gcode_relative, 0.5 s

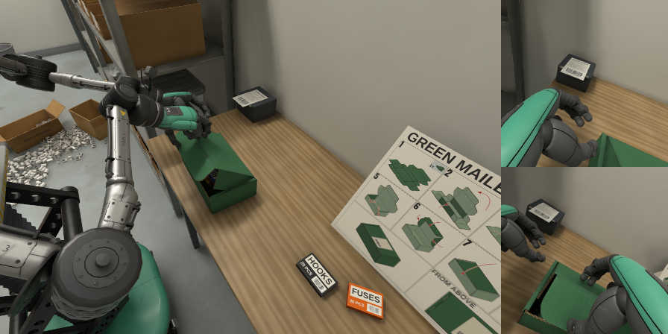R 482 -27 945, 18 11 -98, 98 -4 17, 60, tips 15 9 124, 23 84 125, 6 84 125, -10 41 66, -21 39 59. L 559 83 913, 42 -67 -61, -83 -56 3, 28, tips 15 -25 124, 24 -68 125, 6 -68 125, -10 -40 66, -21 -39 59. Base. Camera 338 -581 1394, 36 60 -72, 86 -51 1

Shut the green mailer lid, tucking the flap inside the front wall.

T1 G91 G1 X0.0 Y0.0 Z0.0 A0.0 B0.0 C0.0 S58.5
T2 G91 G1 X48.7 Y-44.5 Z-5.5 A2.5 B9.5 C-12.4 S27.8
